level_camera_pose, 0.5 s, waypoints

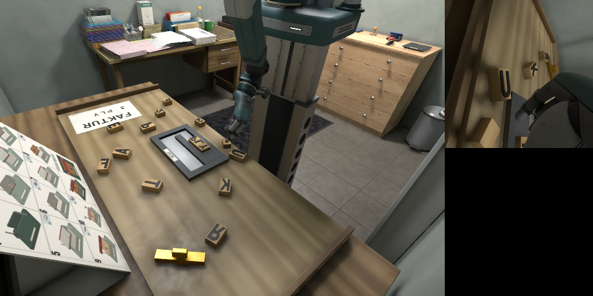R 38 468 678, -49 87 -1, 3 0 -100, 32, tips 15 14 125, 15 79 126, 6 43 74. Camera 534, 3 62 79, 100 -4 0
R510617419451587499503500400032t500500500i500500500m500500500

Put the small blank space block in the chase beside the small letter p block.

R509625419449586497504499400017t500510500i500488500
